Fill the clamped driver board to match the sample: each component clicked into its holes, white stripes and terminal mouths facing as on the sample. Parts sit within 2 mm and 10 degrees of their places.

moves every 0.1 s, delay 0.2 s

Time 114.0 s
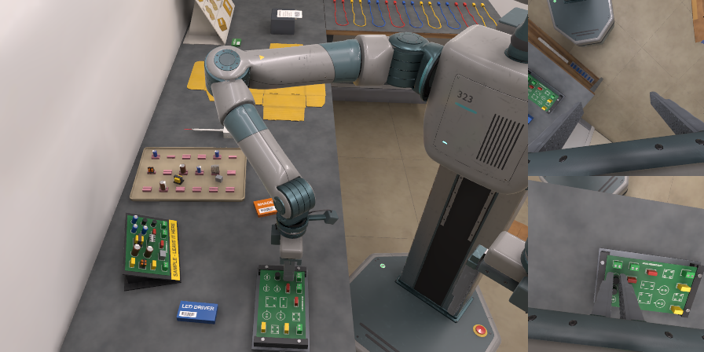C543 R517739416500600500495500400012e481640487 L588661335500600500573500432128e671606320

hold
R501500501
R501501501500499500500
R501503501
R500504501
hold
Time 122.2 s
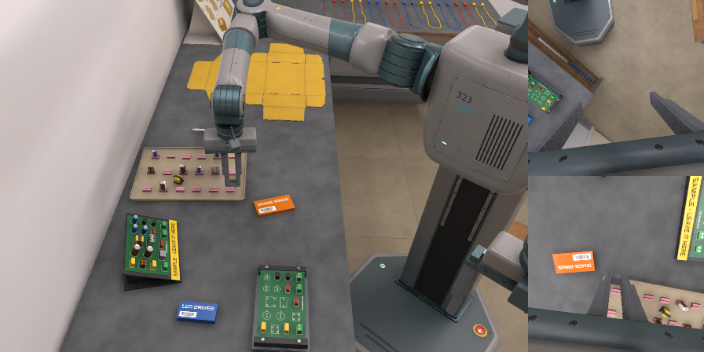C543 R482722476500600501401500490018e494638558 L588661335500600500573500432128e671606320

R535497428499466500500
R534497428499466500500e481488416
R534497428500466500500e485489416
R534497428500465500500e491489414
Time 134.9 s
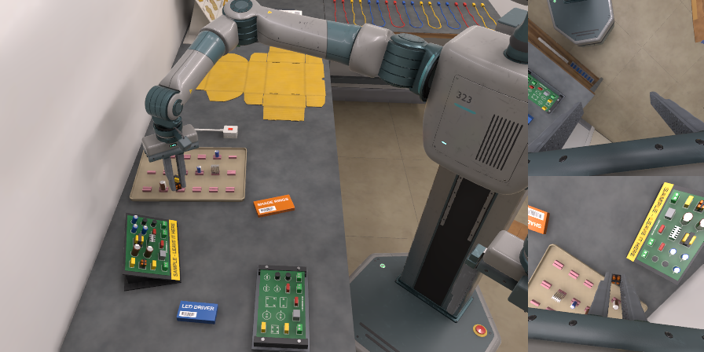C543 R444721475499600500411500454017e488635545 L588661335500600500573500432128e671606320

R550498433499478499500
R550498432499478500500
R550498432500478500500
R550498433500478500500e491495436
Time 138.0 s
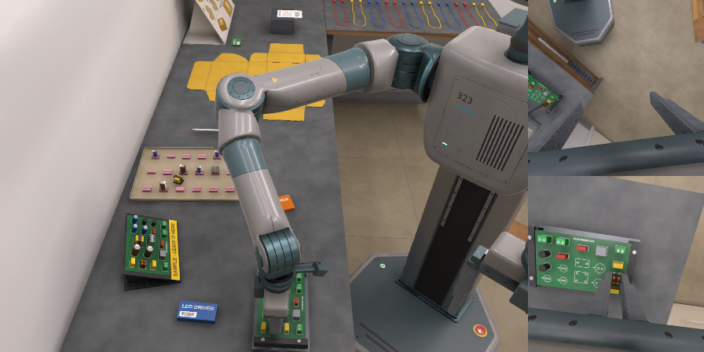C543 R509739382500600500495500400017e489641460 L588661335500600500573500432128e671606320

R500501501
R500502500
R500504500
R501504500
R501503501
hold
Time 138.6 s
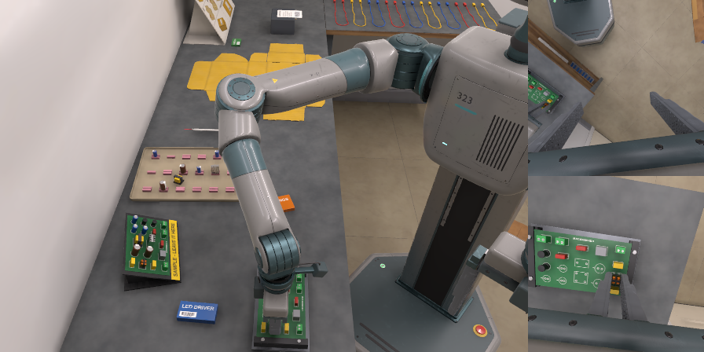C543 R508740382500600500495500400017e489642460 L588661335500600500573500432128e671606320

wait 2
R500502501
R500505501
R500507501
R500509501
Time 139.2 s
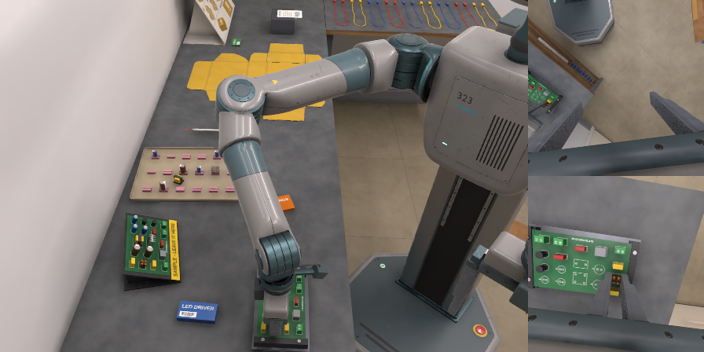C543 R509741382500600500495500400017e489642460 L588661335500600500573500432128e671606320

R500510501
R500509501
R500503501
R500498501
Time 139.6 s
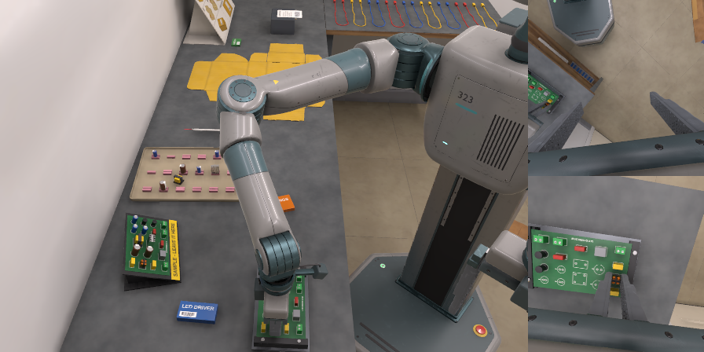C543 R509741382500600500495500400017e489643460 L589661335500600500573500432128e671606320

R500497501
hold
hold
hold
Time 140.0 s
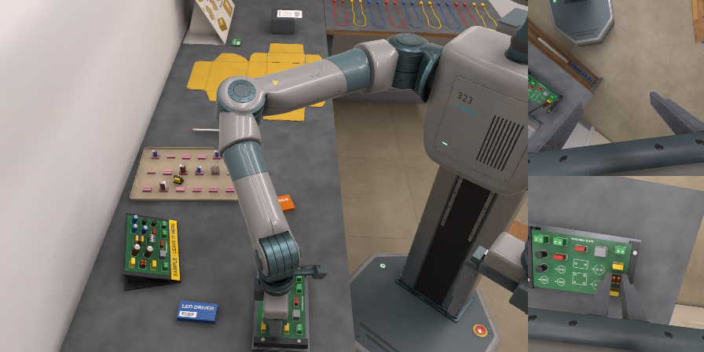C543 R509741382501600500495500400017e489643460 L588662335500600500573500432128e671606320

hold
hold
R501497501500500500510
R500497501500500500506
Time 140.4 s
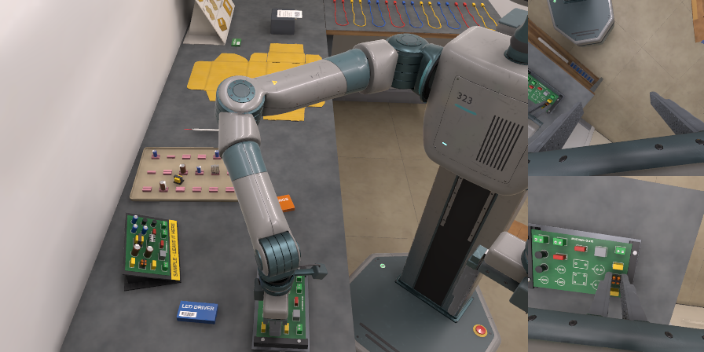C543 R509741382501600500495500400017e489643460 L588661335500600500573500432128e671606320

hold
hold
hold
hold
hold
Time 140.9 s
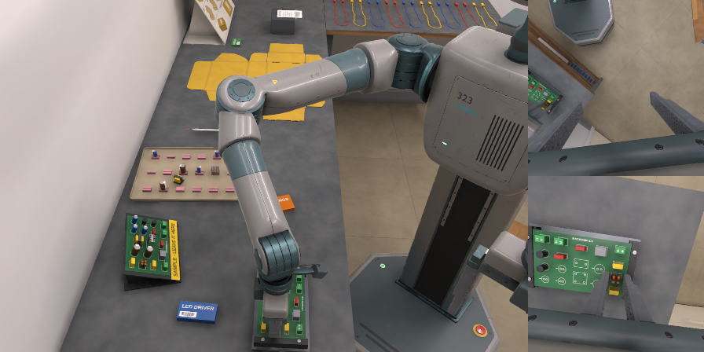C543 R508740382501600500495500400027e489643460 L588661335500600500573500432128e671606320

hold
R501494501
R501486501
R501473501e500483501 Le497500500
R500461501
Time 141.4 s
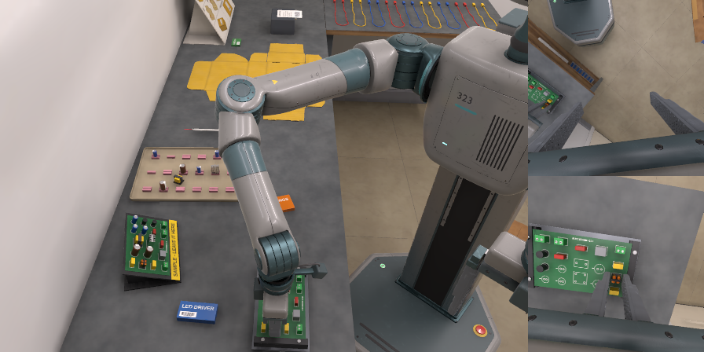C543 R508740382501600500495500400023e489642460 L588661335500600500573500432128e671606320

R497452509500502501500
R491448523500507501500
R483456543500513500500
R475473560500519500500
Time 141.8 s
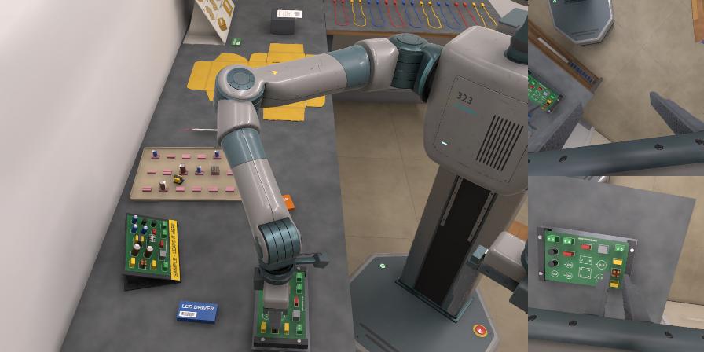C543 R508730382500600500495500400023e488635462 L588661335500600500573500432128e671606320

R470489571500522500500e482493570
R468498576500524500500e485498574
R469501577501525499500e489500576
R469501577501525499500e494501575
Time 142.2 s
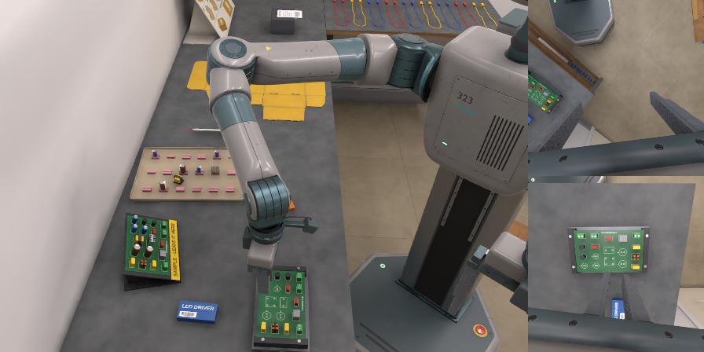C543 R501719399499600499477499403023e483629480 L588661335500600500573500432128e671606320

R469502577501525499500
R469502577501525500500
R469501577501525500500
R469501576501524500500
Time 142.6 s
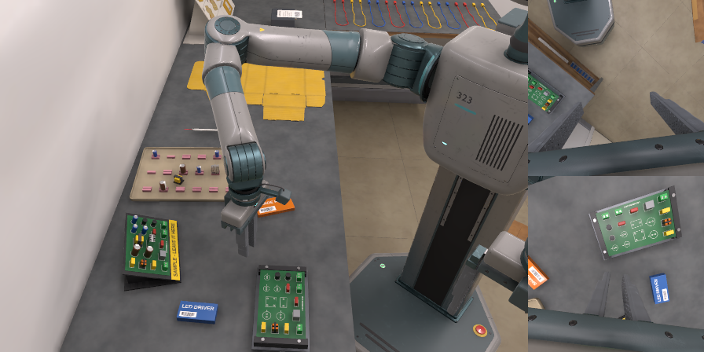C543 R491719424500600499451499413023e480629506 L588661335500600500573500432128e671606320

R469501576501524500500e516508573
R469502576501524500500
R469501576500525500500
R469502576500525500500
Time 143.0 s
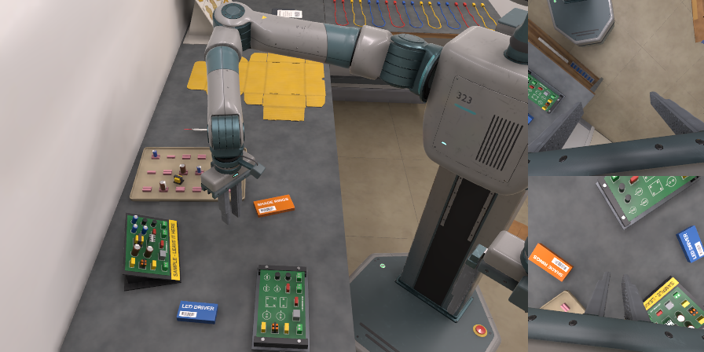C543 R480720449500600500428500430023e484632532 L588661335500600500573500432128e671606320

R469501577501525500500
R469501577501525501500
R469501576501525501500
R469501576501524501500
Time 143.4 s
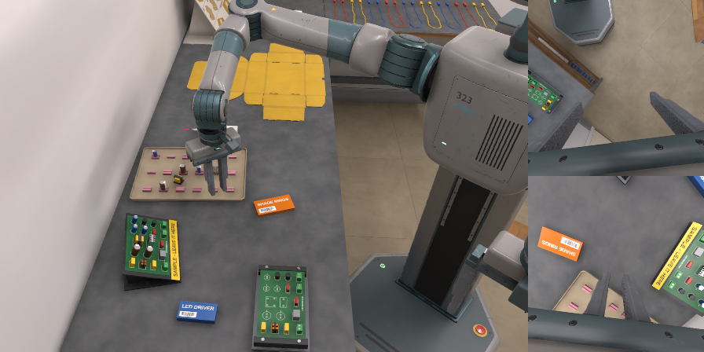C543 R470721474501600499412500453023e493637555 L588661335500600500573500432128e671606320

R470505574501524500500
R472511570501522500500
R477521559501519500500
R483533544501514501500
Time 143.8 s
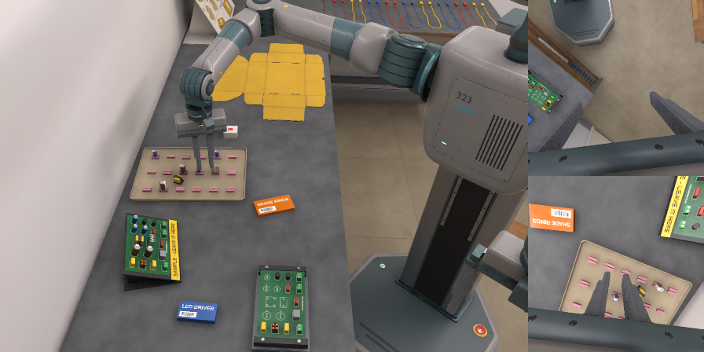C543 R459722499500600499402500480023e503642571 L588661335500600500573500432128e671606320

R489538528501509501500
R495537515501505501500
R498527507
hold
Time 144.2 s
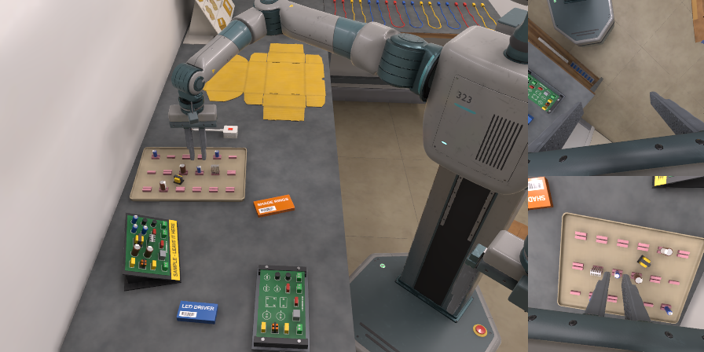C543 R452731515501600500400501498023e508644577 L588661335500600500573500432128e671606320

R501505501
hold
hold
hold
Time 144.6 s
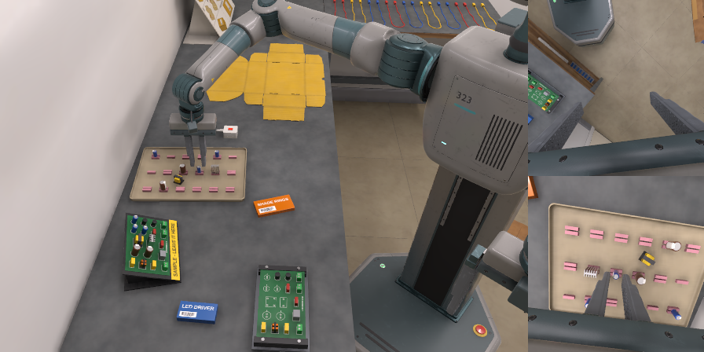C543 R451738517500600501400500500023e507644576 L588661335500600500573500432128e671606320

hold
hold
R502498499
R502498498
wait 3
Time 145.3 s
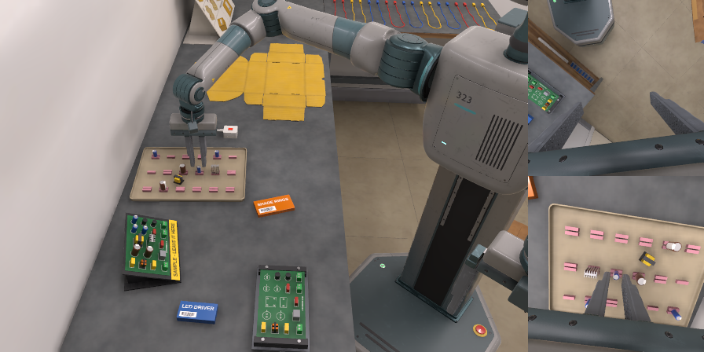C543 R452738517500600500400500500023e507644576 L588661335500600500573500432128e671606320

hold
R501504501499500500500
R501509501
R501513501
R501512501
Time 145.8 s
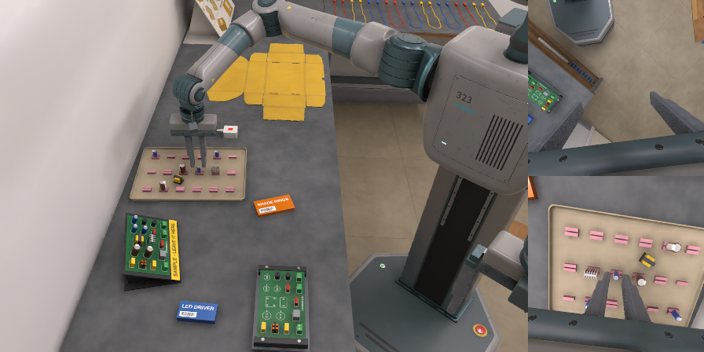C543 R452739517500600500400500500023e507644576 L588661335500600500573500432128e671606320

R501508500
R502504500500500500477
hold
hold
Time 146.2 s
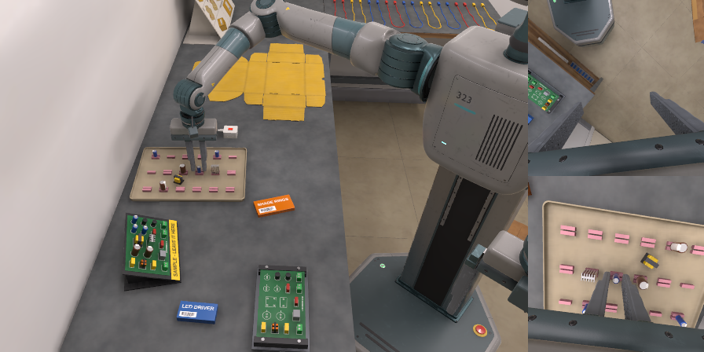C543 R451743517500600500400500500019e506644575 L588661335500600500573500432128e671606320

hold
R501498500
R501489500
R501478500
R502461499
R504449495500498500500
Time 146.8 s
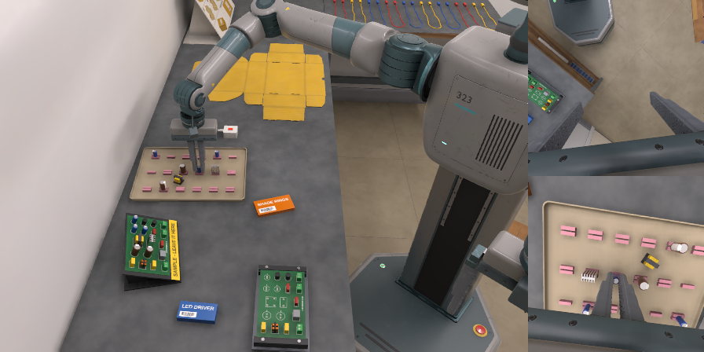C543 R452743517500600500400500500012e506644575 L588661335500600500573500432128e671606320

R511446481500492500500
R519450464500485500500
R527465446500478500500
R532480435501474500500
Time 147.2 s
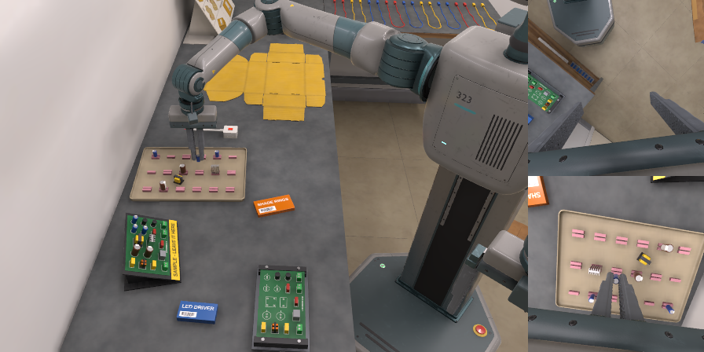C543 R452729515500600499400500498012e509644578 L588661335500600500573500432128e671606320

R536492429500472500500e470487462 Le498500500
R537497428500471499500
R538497426499470499500
R540496424499469500500
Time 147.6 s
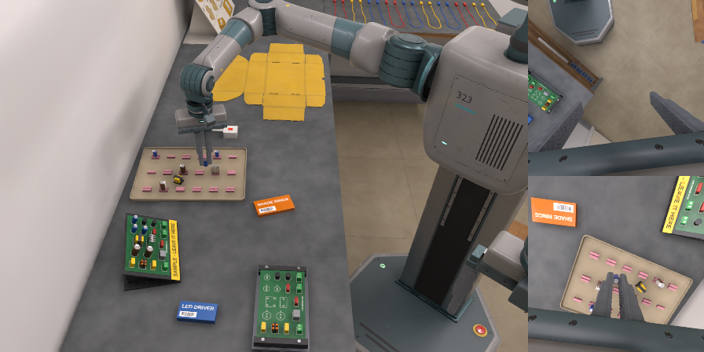C543 R460720499500600500403500475012e502642570 L588661335500600500573500432128e671606320

R539497426500470500500
R538497426499470500500
R537498426499470499500e472485429
R537498427499470499500e476484428
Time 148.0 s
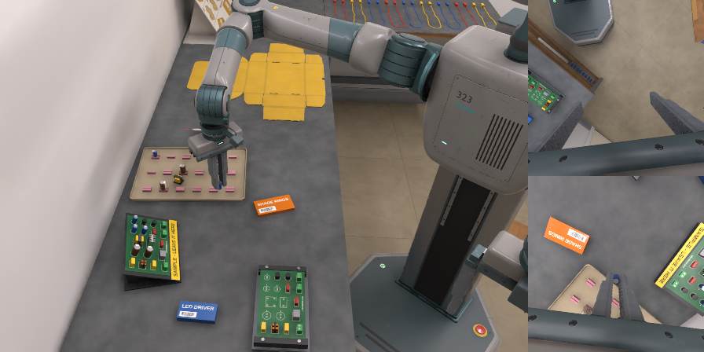C543 R473720472500600500419500441012e492636554 L588661335500600500573500432128e671606320

R537498428499470499500
R538497428500471500500
R538497427499471500500
R537498428499471500500e493494420
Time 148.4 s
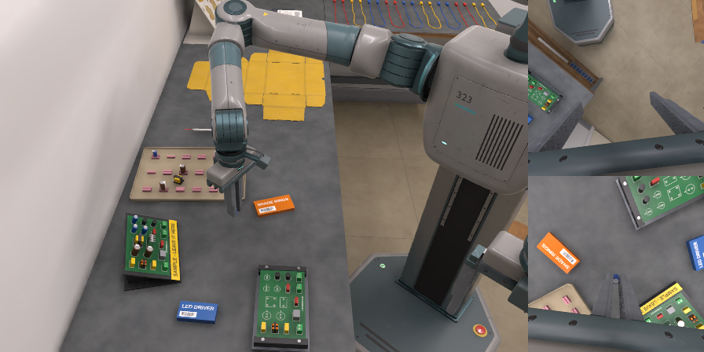C543 R485719448500600500444500417012e483631530 L588661335500600500573500432128e671606320

R535504432499472500500e498497422
R532511439499475500500
R526522451499480500500
R518531465499485500500
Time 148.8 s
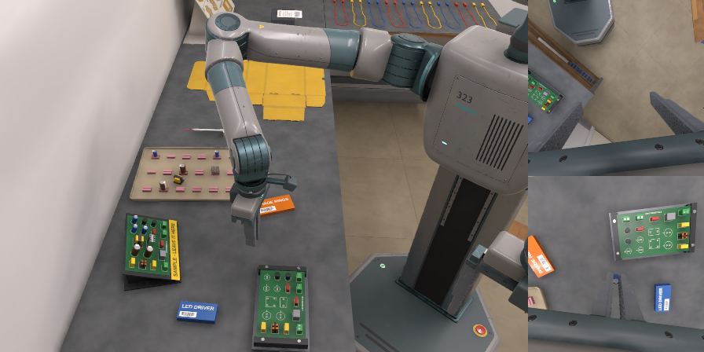C543 R495719427500600500470501405012e480628504 L588661335500600500573500432128e671606320

R511537479499491500500
R506537489499495500500
R503530496
R501523499
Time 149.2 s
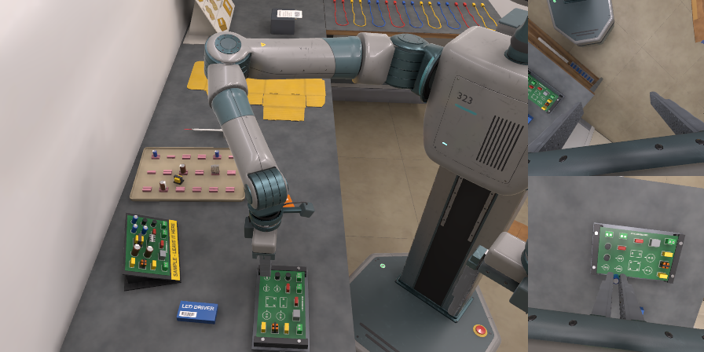C543 R503727411501600501492501400012e481633488 L588661335500600500573500432128e671606320

R501514501
hold
hold
hold
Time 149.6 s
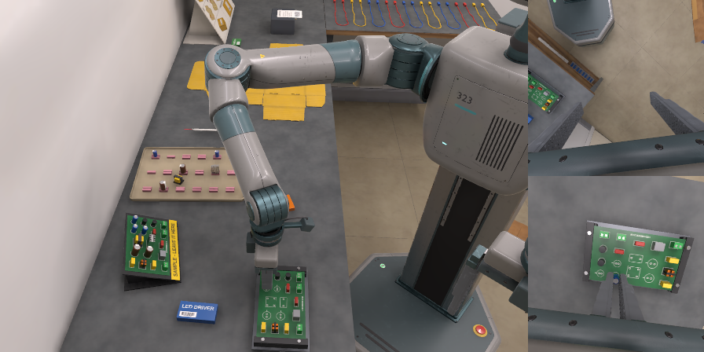C543 R504737409501600500495500400012e481638485 L588661335500600500573500432128e671606320

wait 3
R500499501
hold
hold
R499500502
R499501502500501500500
R499503502
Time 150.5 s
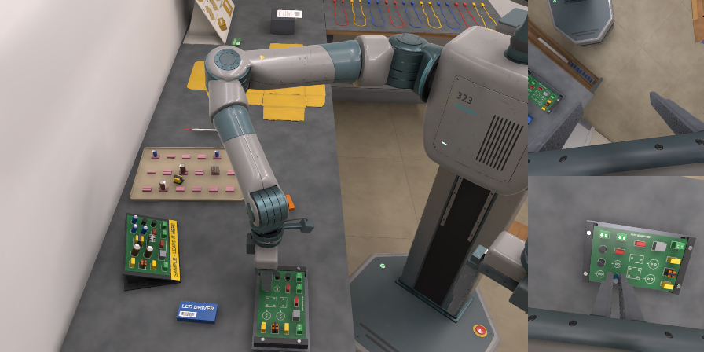C543 R504738409501600500495500400012e481639485 L588661335500600500573500432128e671606320

R500504501e501500495
Re501500495
hold
hold
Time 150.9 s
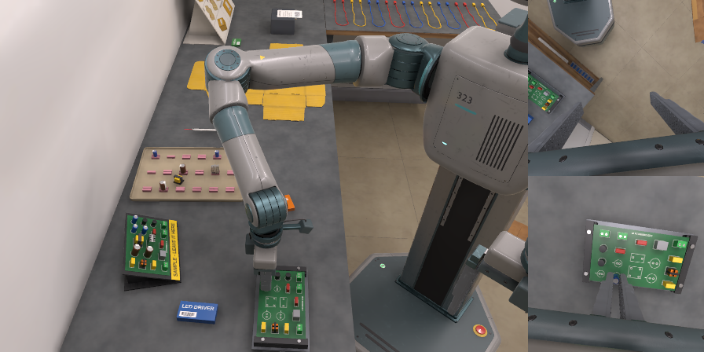C543 R503739409501600500494500400012e481639485 L588661335500600500573500432128e671606320

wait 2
R501500501
R501498501
R501497500
R501498500
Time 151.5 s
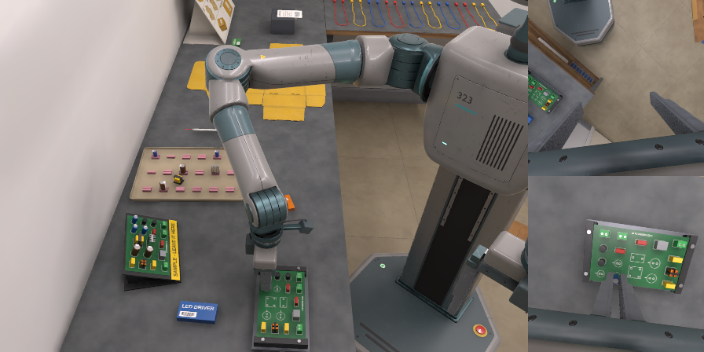C543 R503739409501600500494500400012e481638485 L588661335500600500573500432128e671606320

R501500500
R501502501
R501502501
hold
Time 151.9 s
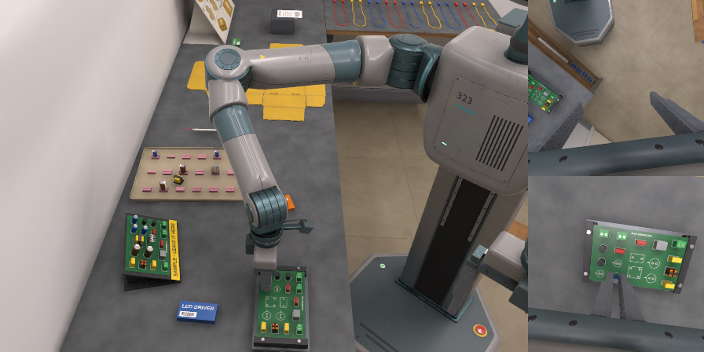C543 R504738409501600500494500400012e481638485 L588661335500600500573500432128e671606320

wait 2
R501502501
R501505501
R501507501
R501509501
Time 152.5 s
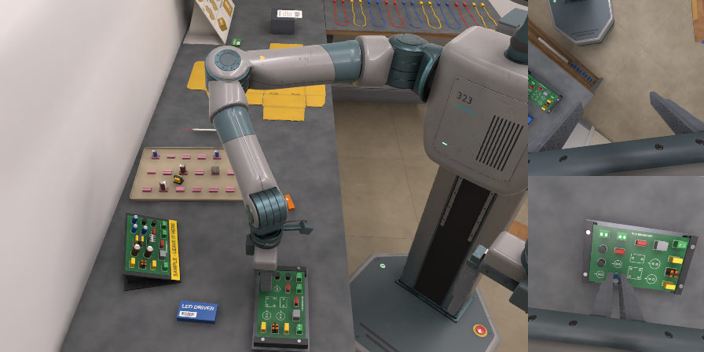C543 R504739409501600500494500400012e481639485 L588661335500600500573500432128e671606320

hold
R501508501
R501503501
R501498501
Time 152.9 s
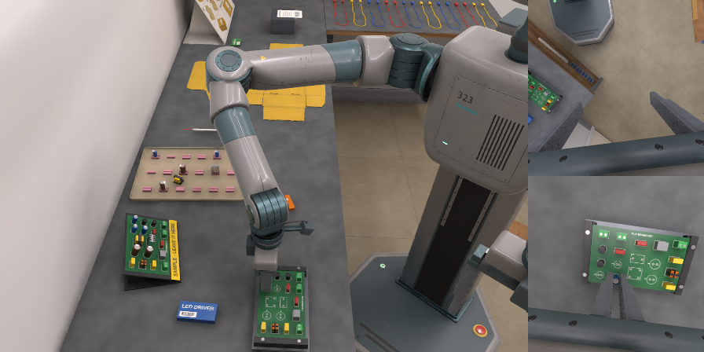C543 R504740409500600500494500400012e481639485 L588661335500600500573500432128e671606320

R501497501
hold
hold
hold
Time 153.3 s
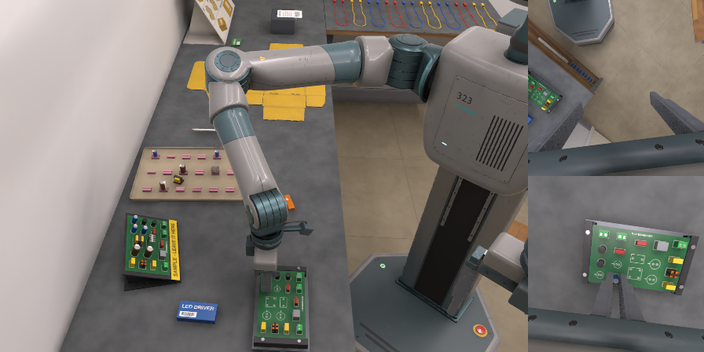C543 R504740409501600500494500400012e481639485 L588662335500600500573500432128e671606320

hold
hold
R501497501500500500510
R501497501500500500506
hold
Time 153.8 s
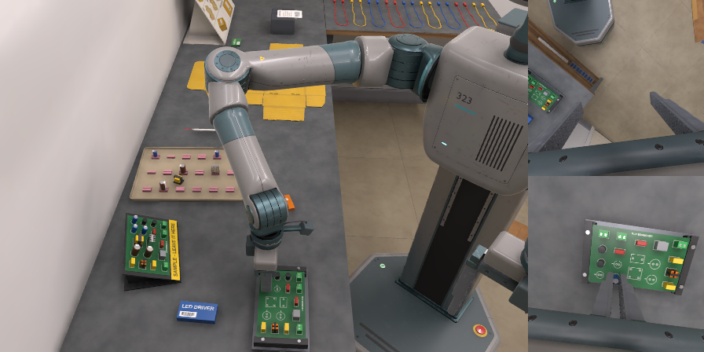C543 R504740409501600500494500400012e481639485 L588661335500600500573500432128e671606320

hold
R500495501
R500487501
R500474501
R501462501
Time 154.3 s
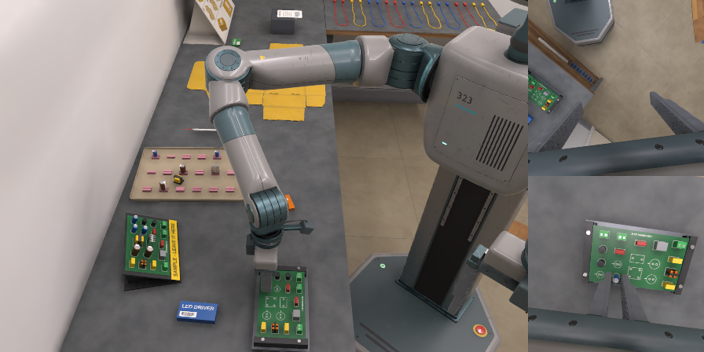C543 R504739409501600500494500400018e481639485 L588661335500600500573500432128e671606320

R498453509500503501506e500472512
R494448524500508501500e499471527
R487456543500515500500e497477549
R481473562500521500500e497490567
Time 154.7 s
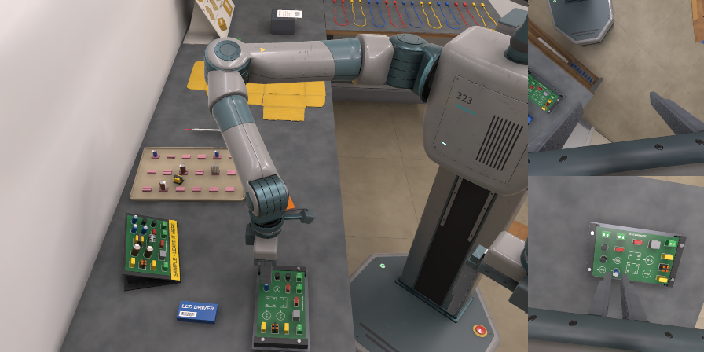C543 R504731409501600500494500400018e481633487 L588661335500600500573500432128e671606320

R478490573500525499500e500500576
R476500579501526500500
R476503579501527500500
R476503579501527500500
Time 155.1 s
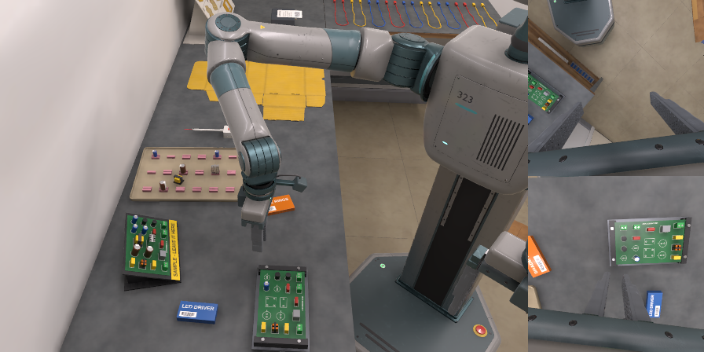C543 R498718426500600499474499404024e480628507 L588661335500600500573500432128e671606320

R477502579501527500500
R477502579501527500500
R477502580501527500500
R477503579501527500500
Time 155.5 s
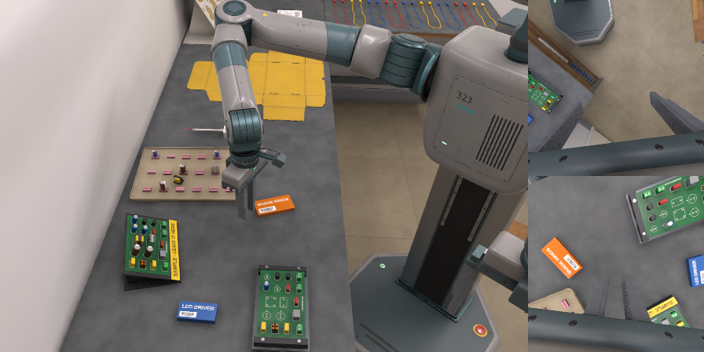C543 R490719452500600499446499416024e485632536 L588661335500600500573500432128e671606320

R476503579501527500500
R476502579500527500500
R477502579501527500500
R477502579501527500500e546521552
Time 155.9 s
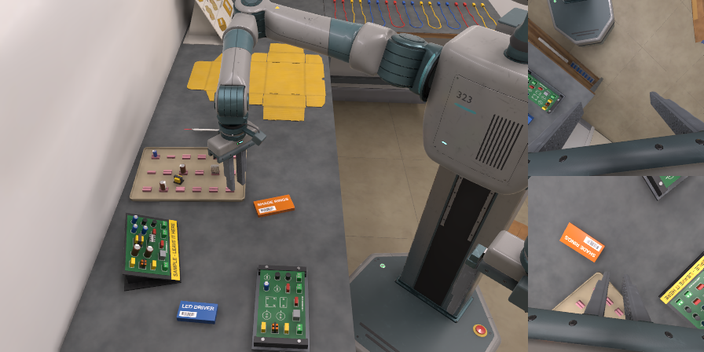C543 R482720478500600500423500437024e496639561 L588661335500600500573500432128e671606320

R477502579501527500500e544522545
R476502579501527501500e543523539
R478506576501526501500
R479512572501524501500
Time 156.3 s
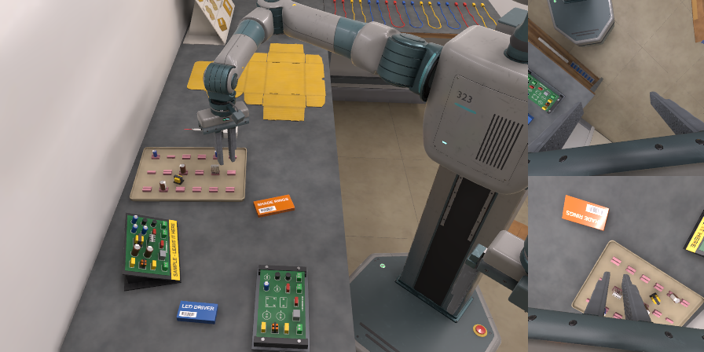C543 R474721504501600499407500464024e512646580 L588661335500600500573500432128e671606320

R483522561501521500500
R486533546501516500500e516508511
R491539529501510501500
R496537515501505501500
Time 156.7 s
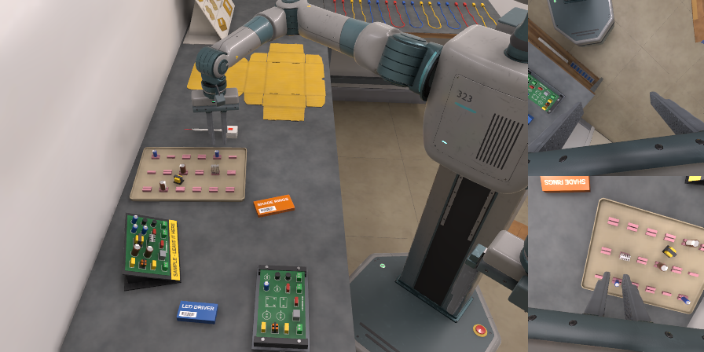C543 R467725528500600499400500491024e525651591 L588661335500600500573500432128e671606320

R499527507
hold
R501505501
hold
